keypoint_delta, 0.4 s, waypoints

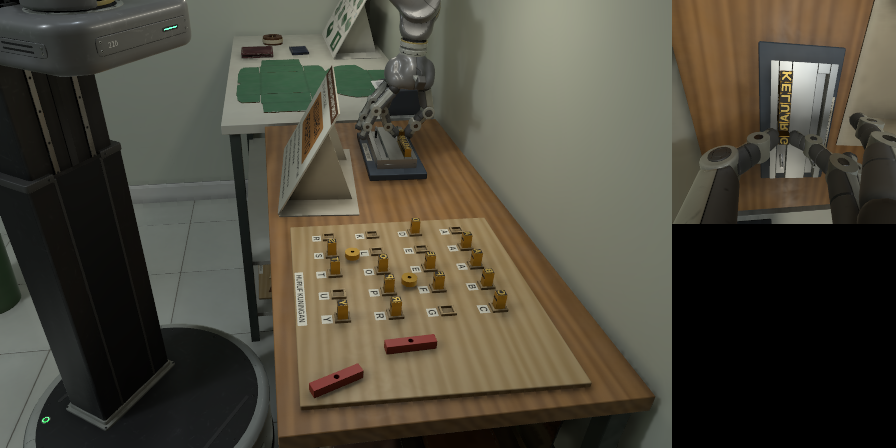R 157 477 1201, -7 100 -1, -99 -7 -8, 9, tips 0 -18 175, 30 94 176, 0 15 178, -30 96 176. Base. Camera 1372, 0 53 85, 100 0 0

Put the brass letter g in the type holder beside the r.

R500508498491499500510501501t500511495i500500501m500484493r500500500 B500500500
